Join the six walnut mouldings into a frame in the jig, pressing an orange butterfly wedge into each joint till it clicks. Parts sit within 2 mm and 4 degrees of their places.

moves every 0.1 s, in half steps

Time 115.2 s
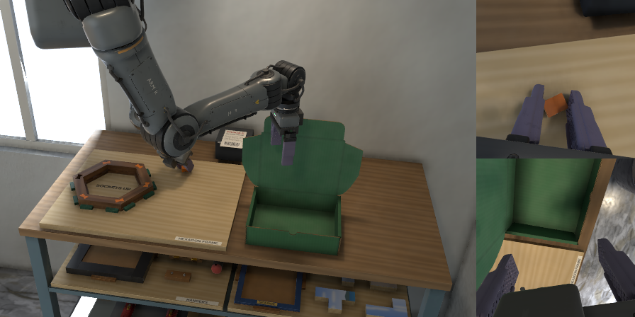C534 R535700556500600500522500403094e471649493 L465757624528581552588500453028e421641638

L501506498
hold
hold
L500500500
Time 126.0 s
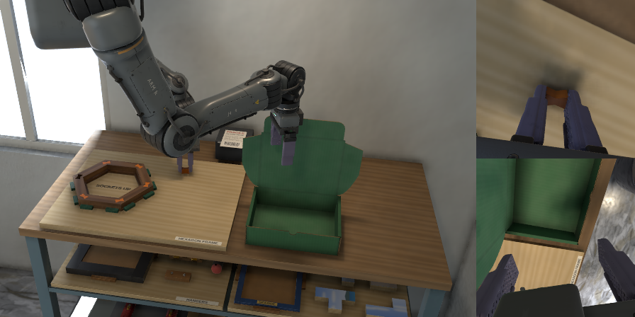C534 R535700556500600500522500403094e471649493 L465758621500600500600500507023e403642634

L500490500
L498478499498498499500
L490458498496492499500
L475444495494484498500
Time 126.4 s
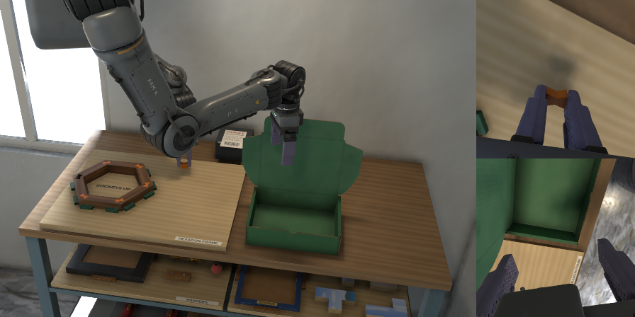C534 R535700556500600500522500403094e471649493 L463751620501600498599499511023e400640636

L450456487492474497500
L430476481493466495500e425470496
L420492478495464497500e420468488
L419498480495464497500e426466487
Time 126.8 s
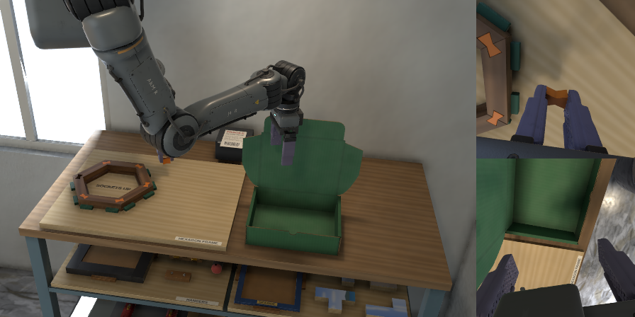C534 R535700556500600500522500403094e471649493 L448746616505600494593498536023e384633636

L420500481496464495500
L419500480496464495500
L417500479495464494500
L419500480495464494500
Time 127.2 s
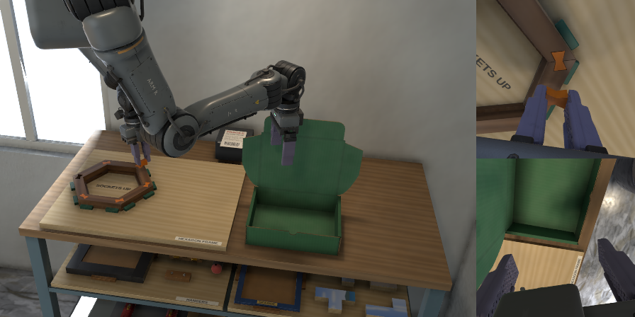C534 R535700556500600500522500403094e471649493 L430746612511599492580496560023e369624632

L419502480496464495500
L420502478499464494500
L420500481499464494500
L420500481497464493500
